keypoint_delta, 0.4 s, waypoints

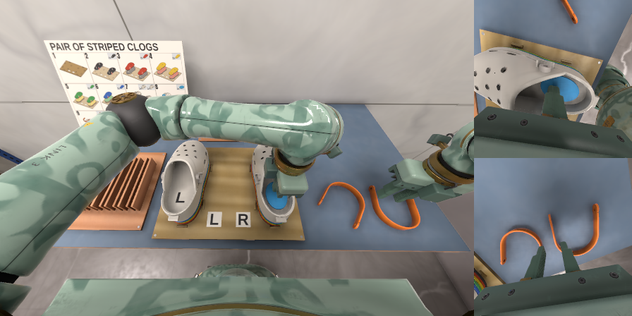R 401 393 156, -1 100 0, 97 1 -25, 30. L 103 373 171, 0 100 3, -1 3 -100, 0. Base. Head 0 55. Camera 457, 0 82 57, 100 0 0

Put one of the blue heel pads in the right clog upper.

L499512515503500537503491545 B500500500
